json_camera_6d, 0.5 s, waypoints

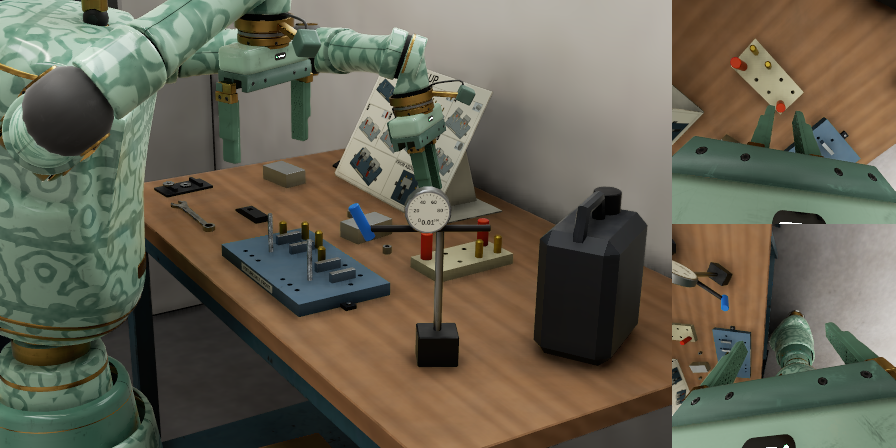R -83 -100 1350, 0 93 36, -63 28 -72, 110. L 149 -61 1777, 22 94 25, -43 32 -84, 26. Base. Camera 716, -1 -94 -35
{"right": {"position": [-0.083, -0.100, 1.350], "rotation": [0.774, 0.226, -0.591, -0.633, 0.276, -0.723], "gripper": 0.110}, "left": {"position": [0.149, -0.061, 1.777], "rotation": [0.874, -0.080, -0.480, -0.433, 0.322, -0.842], "gripper": 0.026}, "base": [0.000, 0.000, 0.000]}

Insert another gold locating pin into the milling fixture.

{"right": {"position": [-0.083, -0.100, 1.350], "rotation": [0.774, 0.227, -0.591, -0.633, 0.276, -0.723], "gripper": 0.110}, "left": {"position": [0.223, -0.024, 1.803], "rotation": [0.943, -0.235, -0.237, -0.144, 0.355, -0.924], "gripper": 0.026}, "base": [0.000, 0.001, 0.000]}
